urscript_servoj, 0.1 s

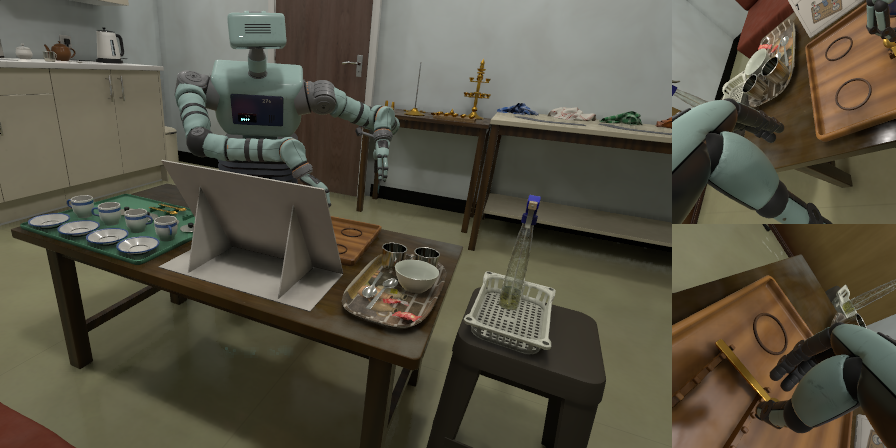R joints 93 8 -65 74 61 -68 37, 554 210 68, 9 -3 -100, 42 91 1, 21, tips 12 22 105, 18 56 106, 3 56 105. L joints -9 63 41 135 85 -83 48, 450 420 165, 0 0 -100, -100 0 0, 81, tips 13 11 103, 18 -89 104, 3 -89 105. Torso joints 17. Base. Camera 1774 108 497, -92 12 -36, 11 99 6
servoj([1.6152, 0.1444, -1.1403, 1.2948, 1.0684, -1.1916, 0.6384]) # right
rq_move(188) # right
set_thumb([0.012, 0.022, 0.105]) # right
set_index([0.018, 0.056, 0.106]) # right
set_middle([0.003, 0.056, 0.105]) # right
servoj([-0.1535, 1.0975, 0.7133, 2.3541, 1.4820, -1.4501, 0.8406]) # left
rq_move(0) # left
set_thumb([0.013, 0.011, 0.103]) # left
set_index([0.018, -0.089, 0.104]) # left
set_middle([0.003, -0.089, 0.105]) # left
set_torso([0.017])
set_base([0.000, 0.000, 0.0000])

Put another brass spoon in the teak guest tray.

servoj([1.5718, 0.3136, -1.1521, 1.4984, 1.1811, -1.1783, 0.5036]) # right
rq_move(186) # right
set_thumb([0.013, 0.010, 0.103]) # left
set_middle([0.003, -0.090, 0.105]) # left
set_base([0.000, 0.000, -0.0002])
